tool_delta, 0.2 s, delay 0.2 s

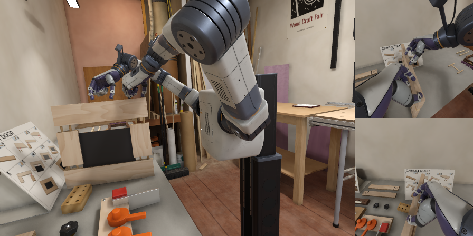R -304 20 720, 9 79 -61, -99 0 -15, 36, tips 8 12 124, 15 82 126, 6 44 74, -10 41 65, -22 39 60. L -171 29 730, -11 78 61, 99 1 16, 23, tips 17 -20 124, 16 -73 125, 6 -43 74, -10 -40 66, -21 -39 60. Base. Camera 386, -1 18 98, 100 8 0

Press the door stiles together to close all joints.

R497410484500500500499t507502500i500497500m500500499l500500500 L498500504500499500510t494507501i498494500m500500499r500500500l500500500 B500500500
